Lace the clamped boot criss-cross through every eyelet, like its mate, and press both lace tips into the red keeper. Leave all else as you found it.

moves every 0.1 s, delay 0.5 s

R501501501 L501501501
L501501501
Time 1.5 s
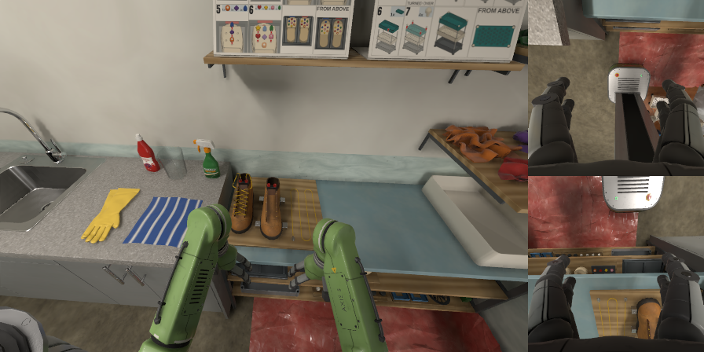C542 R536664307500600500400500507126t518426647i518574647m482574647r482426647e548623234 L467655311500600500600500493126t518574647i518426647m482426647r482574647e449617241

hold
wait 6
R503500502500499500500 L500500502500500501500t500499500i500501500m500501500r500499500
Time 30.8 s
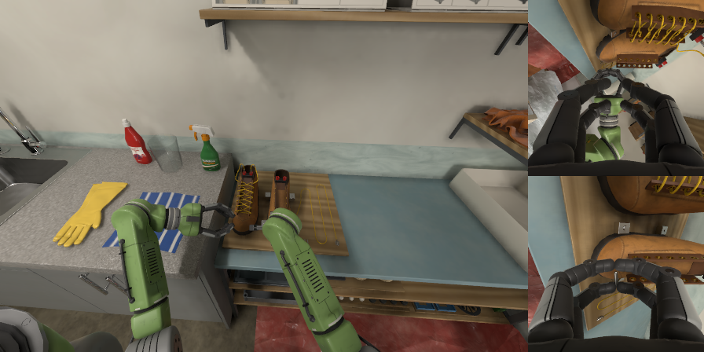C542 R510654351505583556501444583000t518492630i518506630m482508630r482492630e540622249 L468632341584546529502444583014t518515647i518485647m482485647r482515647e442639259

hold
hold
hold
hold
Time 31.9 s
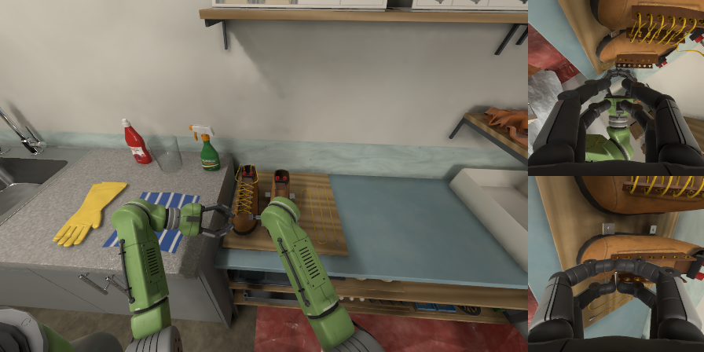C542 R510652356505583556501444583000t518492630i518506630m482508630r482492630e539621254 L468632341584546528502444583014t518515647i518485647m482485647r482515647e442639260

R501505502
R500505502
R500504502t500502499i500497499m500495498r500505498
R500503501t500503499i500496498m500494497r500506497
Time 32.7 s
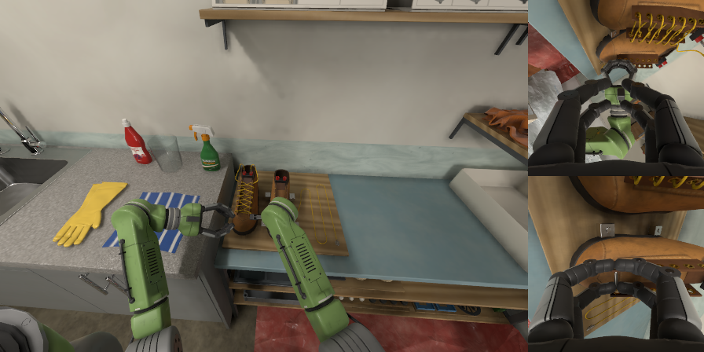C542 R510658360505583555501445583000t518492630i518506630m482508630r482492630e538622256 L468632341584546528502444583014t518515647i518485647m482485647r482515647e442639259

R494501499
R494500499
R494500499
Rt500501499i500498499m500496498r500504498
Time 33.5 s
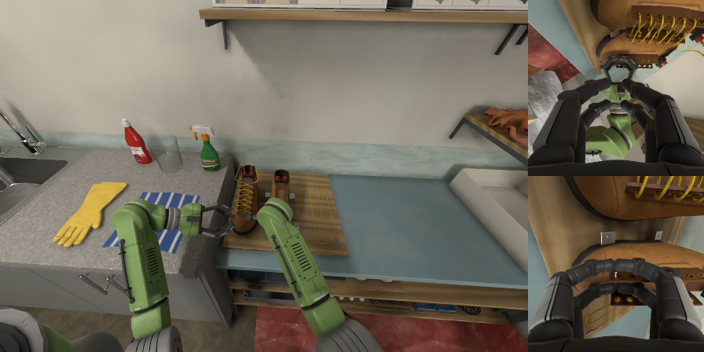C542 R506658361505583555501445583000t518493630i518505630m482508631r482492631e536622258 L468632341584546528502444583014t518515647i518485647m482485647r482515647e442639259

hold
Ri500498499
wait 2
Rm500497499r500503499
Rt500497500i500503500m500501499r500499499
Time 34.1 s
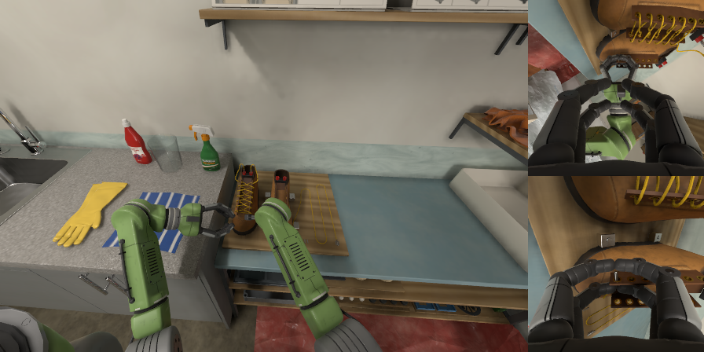C542 R506659361505583555501444583000t518492630i518506630m482508631r482492631e536622258 L468632341584546528502444583014t518515647i518485647m482485647r482515647e442639259

Rt500494501i500508501m500505500r500494500
Rt500493501i500509501m500507500r500493500
Rm500507501
Rm500506500
hold
Rm500504501
R500497497
R500491493m500502501
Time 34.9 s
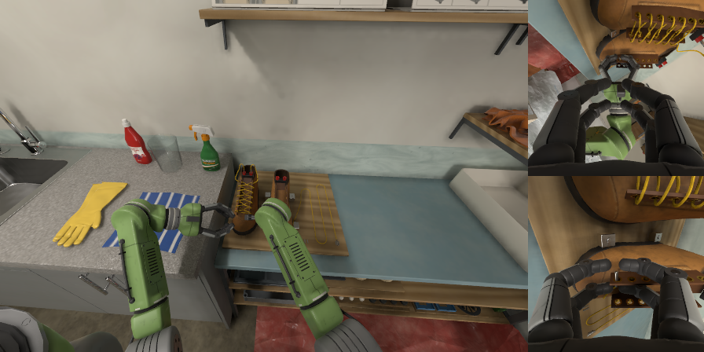C542 R506659361505583555501445583012t518486631i518514631m482513630r482486631e536622258 L468632341584546528502444583014t518515647i518485647m482485647r482515647e442639259

R500487490
R500486489m500499500
R501486489m500498500
R501486490
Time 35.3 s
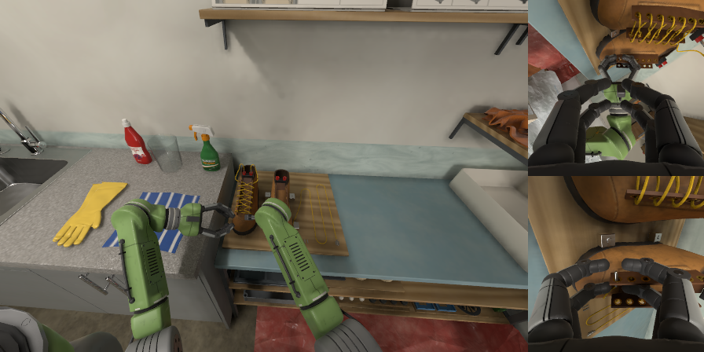C542 R505658360505583555501444583014t518485631i518515631m482517631r482485631e536622257 L468632341584546528502444583014t518515647i518485647m482485647r482515647e442639259

R501490492m500498500
R501495495
R501499498
hold
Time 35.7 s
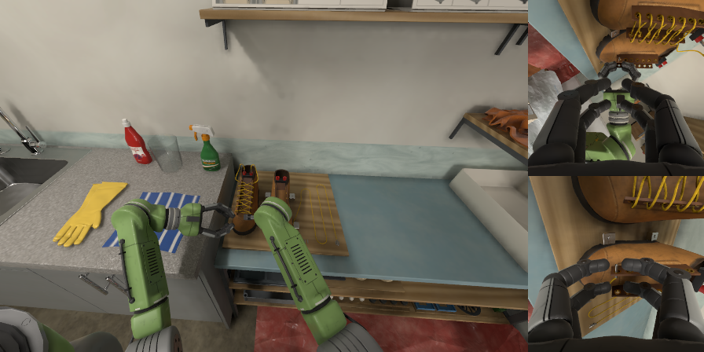C542 R505652357505583556501444583014t518485631i518515631m482517631r482485631e537621255 L468632341584546528502444583014t518515647i518485647m482485647r482515647e442639259

hold
hold
hold
hold
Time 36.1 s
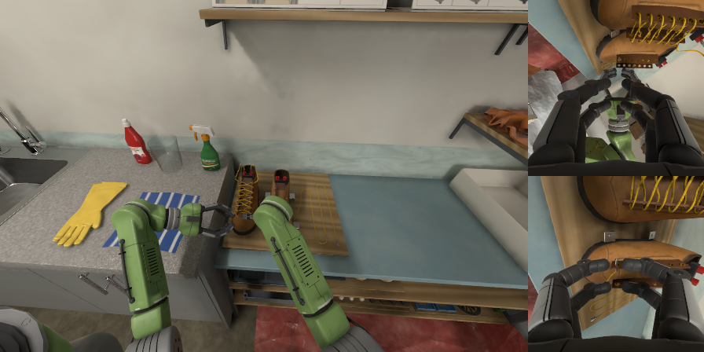C542 R505649355505583555501444583014t518485631i518515631m482515631r482485631e537620254 L468632341584546528502444583014t518515647i518485647m482485647r482515647e442639259

Rt500498502i500502502m500502502r500498502
Rt500487510i500514511m500514511r500486511
Rt500466517i500536517m500536517r500464517
Rt500452514i500548514m500548514r500452514
Rt500460506i500543505m500543505r500457505
Rt500477499i500527498m500527498r500473498
Rt500488497
hold
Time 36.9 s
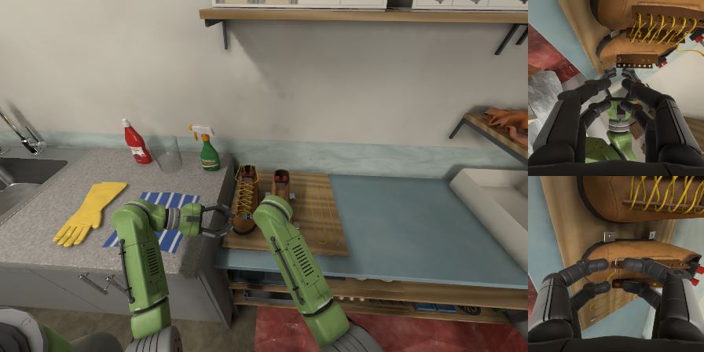C542 R505649355505583555501445583030t518477638i518523638m482523638r482477638e537620254 L468632341584546528502444583014t518515647i518485647m482485647r482515647e442639259

hold
Rt500499500
hold
R501500498500495497500t500509500i500494500m500495500r500506500
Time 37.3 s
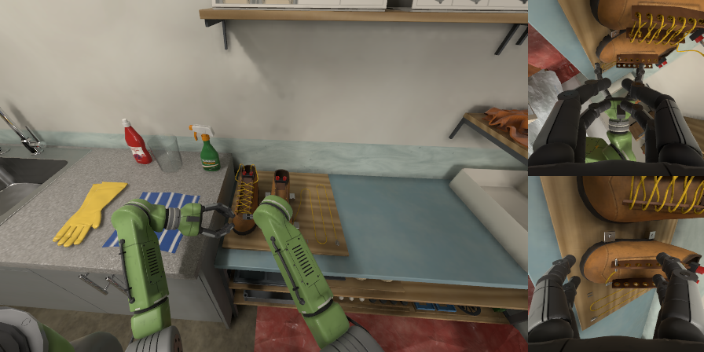C542 R505649355505583555501445583126t518429647i518572647m482573647r482428647e537620254 L468632341584546528502444583014t518515647i518485647m482485647r482515647e442639259

R501499498500488492500t500513500i500488500m500489500r500512500
R502498498499482488500t500512500i500488500m500488500r500512500
R503497497499480486500t500508500i500488500m500489500r500511500
R503497497499479486500t500506500i500488500m500489500r500512500
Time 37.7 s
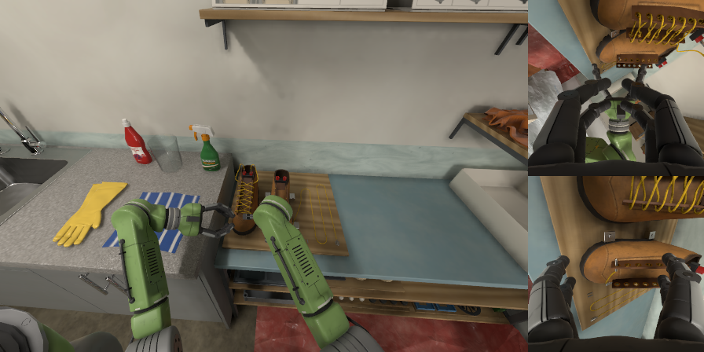C542 R505649355505583555501445583126t518426646i518574646m482574647r482426646e537620254 L468632341584546528502444583014t518515647i518485647m482485647r482515647e442639259

R502498497499479486500t500505500i500488500m500489500r500512500
R502497498499479487500t500505500i500488500m500489500r500511500
R502497498499479486500t500506500i500488500m500489500r500512500
R503498498499479486500t500508500i500488500m500489500r500512500
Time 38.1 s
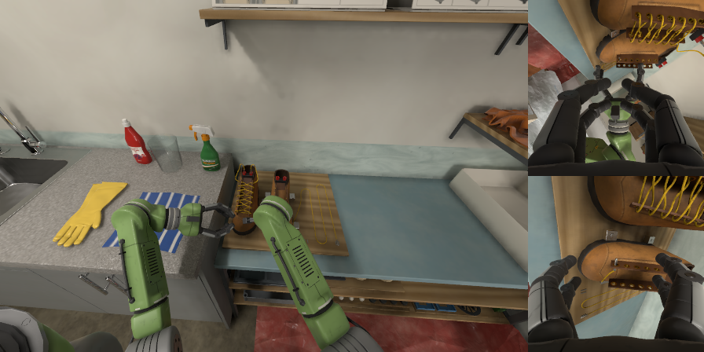C542 R505649354505583556478447582106t518439647i518561647m482562647r482439647e537620254 L468632341584546528502444583014t518515647i518485647m482485647r482515647e442639259

R502498497499479486500t500509500i500488500m500489500r500512500
R502498497499480486500t500509500i500488500m500488500r500512500
R502497497499480486500t500509500i500488500m500488500r500512500
R503498497499479486500t500509500i500488500m500488500r500512500
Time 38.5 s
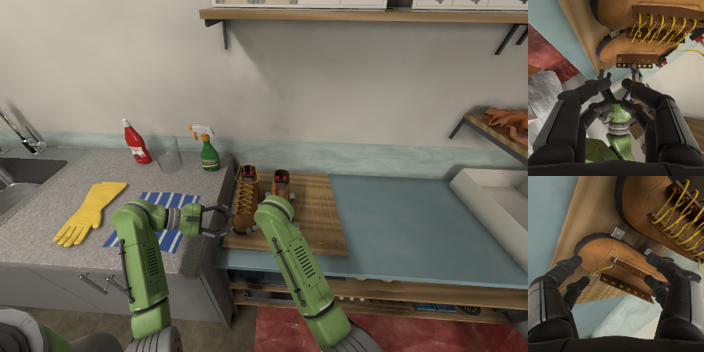C542 R506647354505583556444456570085t518446647i518547647m482549647r482452647e538620253 L468632341584546528502444583014t518515647i518485647m482485647r482515647e442639259

R503498497499479486500t500512500i500488500m500487500r500512500
R502498498499479487500t500512500i500488500m500487500r500513500
R502498498499479486500t500512500i500495500m500488500r500506500
R501499498498480486500t500512500i500494500m500494500r500506500
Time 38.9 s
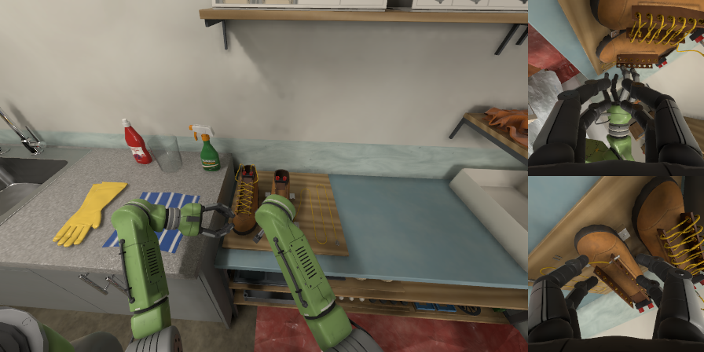C542 R506646353505583556417472549060t518457647i518533647m482536647r482467647e538620253 L468632341584546528502444583014t518515647i518485647m482485647r482515647e442639259

R500500499498480486500t500512500m500496500
R498501500498480485500t500502499i500493498m500494498r500507498
R497502501497481484500t500502500i500499500m500499500r500501500
R497503501497481484500t500502500i500499500m500498500r500501500
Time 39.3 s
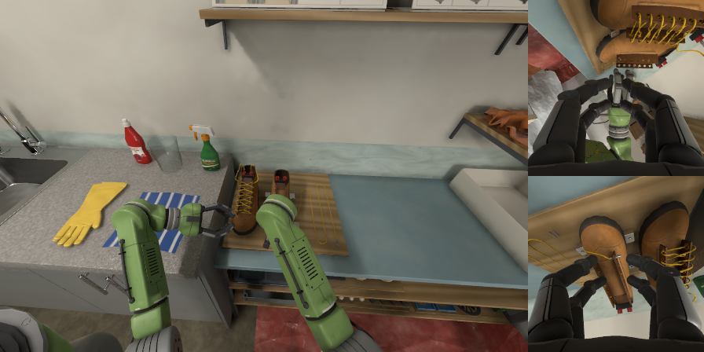C542 R507645352504583556402492520032t518471647i518519647m482521647r482481647e538621253 L468632341584546528502444583014t518515647i518485647m482485647r482515647e442639259

R496504501497480485500t500507499i500495498m500495498r500505498
R496504501497480485500t500502500i500501500m500501500r500499500
R496503501497481485500t500501500
R496504501497481484500
